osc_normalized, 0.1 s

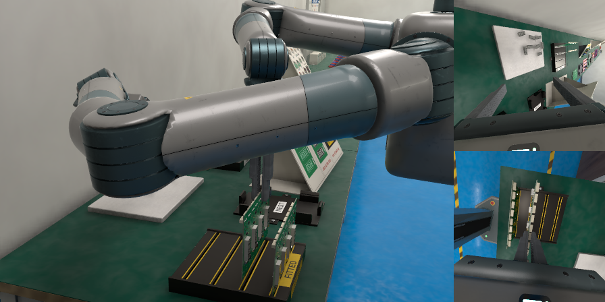R 335 204 160, 0 2 -100, 99 16 0, 8. L 625 159 173, 11 -70 -71, 12 -70 71, 128. Base. Camera 6 987 516, 44 -85 -30, -89 -46 1

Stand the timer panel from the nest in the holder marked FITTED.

[-0.002, 0.000, -0.004, 0.000, 0.000, 0.000, 1.00, 0.000, 0.000, 0.000, 0.000, 0.000, 0.000, -1.00, 0.000, 0.000, 0.000]
